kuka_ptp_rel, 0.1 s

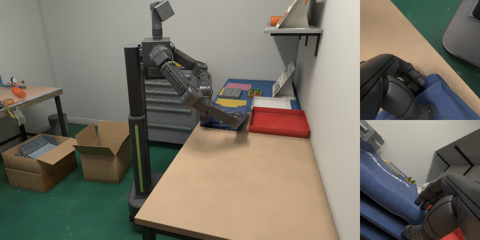R joints 39 43 -68 58 -18 54 60, 527 -185 864, 22 60 -77, 26 72 64, 33, tips 13 16 105, 17 62 105, 4 62 105, -10 63 102, -23 65 92. L joints 61 -10 -103 79 62 -81 -15, 337 -113 864, 22 61 -76, 26 72 65, 33, tips 13 -17 104, 18 -62 105, 3 -62 105, -11 -63 102, -23 -64 92. Torso joints 825. Base. Camera 139 -1720 1496, 2 93 -37, 100 -3 -2

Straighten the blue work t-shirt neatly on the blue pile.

R: PTP_REL {A1 -0.08, A2 0.66, A3 0.13, A4 0.06, A5 0.13, A6 0.59, A7 -0.01}
R: GRIP(39.0)
R: SET_index({index_x 0.0, index_y 1.6, index_z 0.0})
R: SET_middle({middle_x 0.0, middle_y 1.6, middle_z 0.0})
R: SET_ring({ring_x 0.0, ring_y 1.1, ring_z 0.0})
L: PTP_REL {A1 0.20, A2 -1.24, A3 -0.15, A4 -1.04, A5 0.47, A6 0.01, A7 0.15}
L: GRIP(37.5)
L: SET_thumb({thumb_x -0.1, thumb_y 1.2, thumb_z 0.0})
L: SET_index({index_x 0.0, index_y -1.6, index_z 0.0})
L: SET_middle({middle_x 0.0, middle_y -1.2, middle_z 0.0})
L: SET_little({little_x 0.0, little_y -1.6, little_z 0.0})
